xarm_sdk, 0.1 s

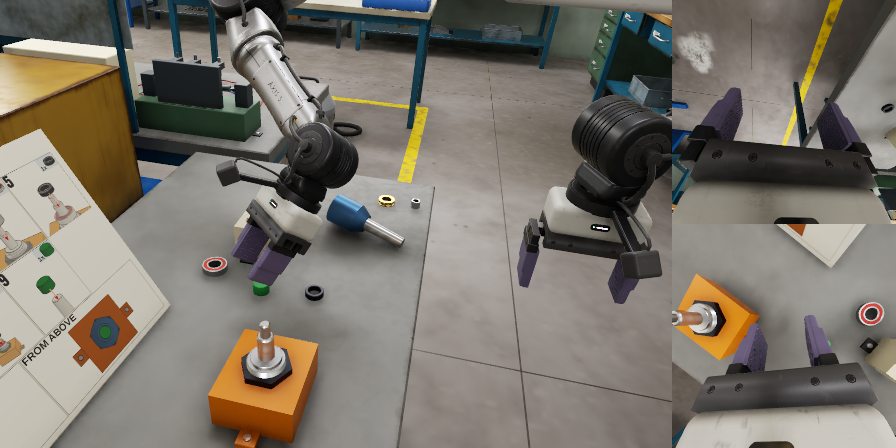R 450 -431 908, 42 -43 -80, -71 -71 0, 48. L 447 -35 968, 0 0 -100, 0 -100 0, 94. Camera 960 -215 1319, -83 -17 -53, -23 97 4
right.set_servo_cartesian([450.5, -430.8, 907.9, 179.8, -37.1, -45.0])
right.set_gripper_position(438)
left.set_servo_cartesian([447.3, -34.7, 968.2, 180.0, 0.0, 0.0])
left.set_gripper_position(850)

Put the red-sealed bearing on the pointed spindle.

right.set_servo_cartesian([417.7, -469.5, 892.5, 179.9, -23.4, -45.1])
right.set_gripper_position(590)
left.set_servo_cartesian([447.4, -34.9, 968.2, 180.0, 0.0, 0.0])
